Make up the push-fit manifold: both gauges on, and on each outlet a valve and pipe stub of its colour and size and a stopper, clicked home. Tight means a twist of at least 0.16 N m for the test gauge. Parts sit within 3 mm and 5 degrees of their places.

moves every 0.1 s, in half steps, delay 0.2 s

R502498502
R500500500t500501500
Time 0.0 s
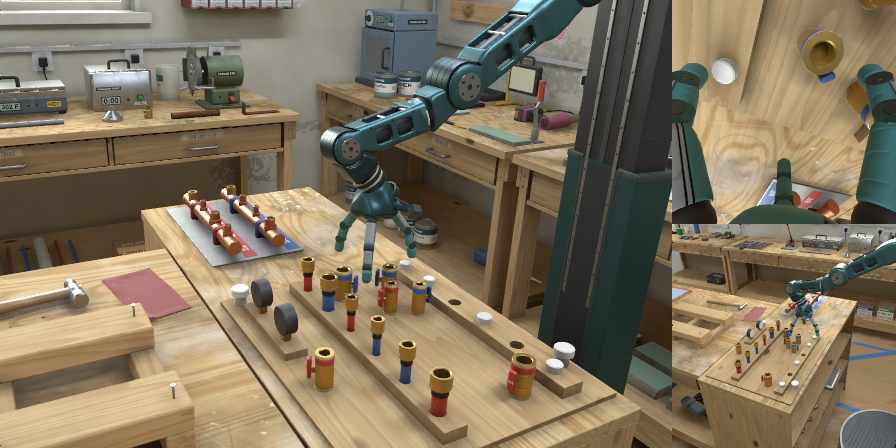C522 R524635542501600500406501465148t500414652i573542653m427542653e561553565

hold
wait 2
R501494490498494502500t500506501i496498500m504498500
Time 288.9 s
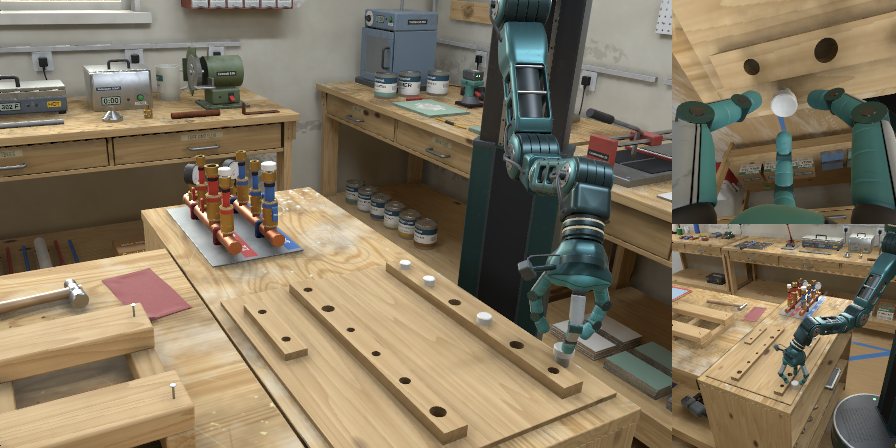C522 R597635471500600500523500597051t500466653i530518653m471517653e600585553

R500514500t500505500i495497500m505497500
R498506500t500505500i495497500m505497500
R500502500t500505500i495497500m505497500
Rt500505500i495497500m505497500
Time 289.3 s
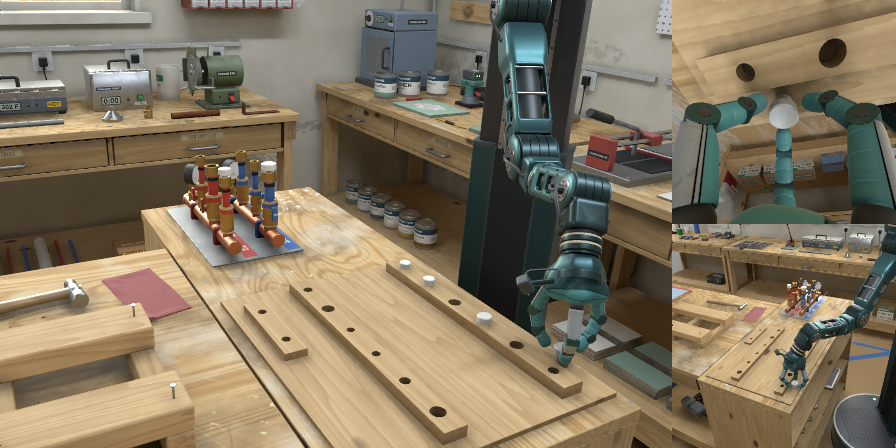C522 R597639471500600500522500597039t500472652i525514653m477513653e600586554

Rt500505500i495497500m505497500
Rt500501500i495497500m501499500
Rt500507497i491495496m509495495
Rt500520489i475486484m526485483
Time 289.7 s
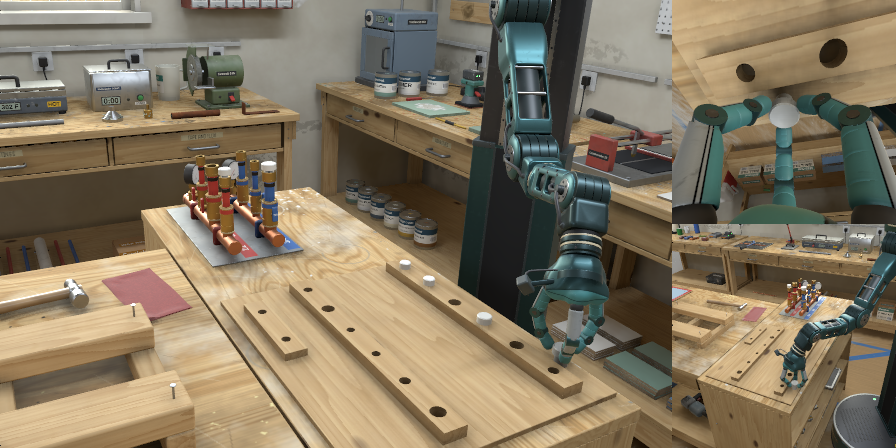C522 R597640471500600500523500597029t500477653i520512653m481511654e600586554

Rt500527485i468482477m533481476
hold
Rt500525487m531482478
hold
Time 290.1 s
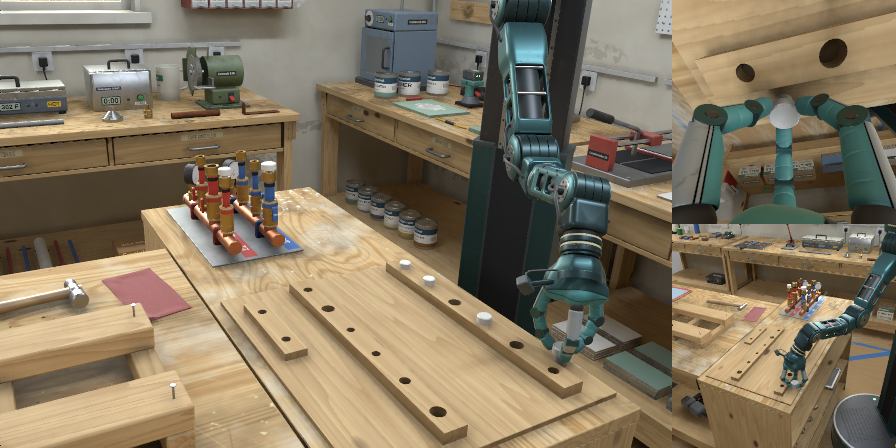C522 R597640471500600500523500597025t500479652i519511652m483510652e600586554

R500496500
R500482500
R496466499
R481450495500504500500
R460442491500508500500
R430444490500514500500
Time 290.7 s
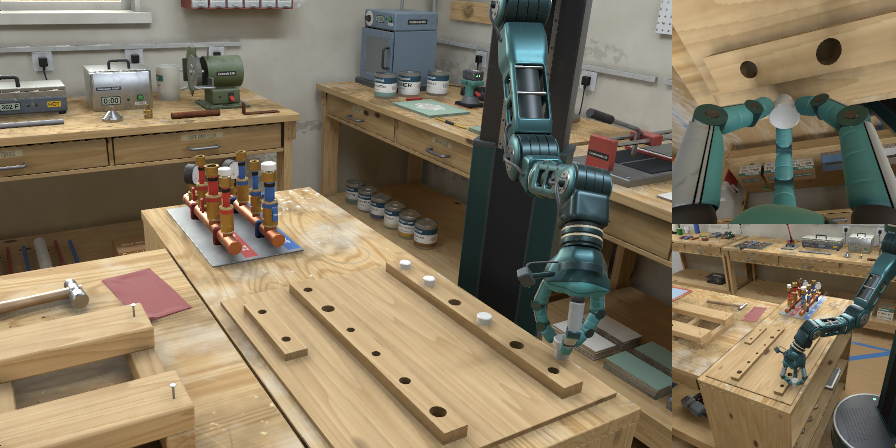C522 R596635471500600500523500597025t500479652i519511652m483510652e600586554

R404452489500520500500
R390460493500522500500
R387464498500522500500
R385466504500524500500
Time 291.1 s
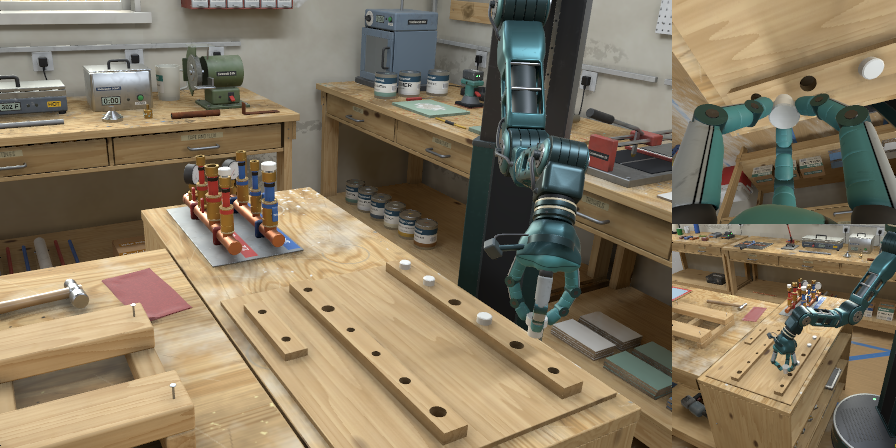C522 R581624468500600500534500594025t500479652i519511652m483510652e594583550

R386466508500524500500
R389468514500522502500
R387470518500522502500
R388470524500522500500
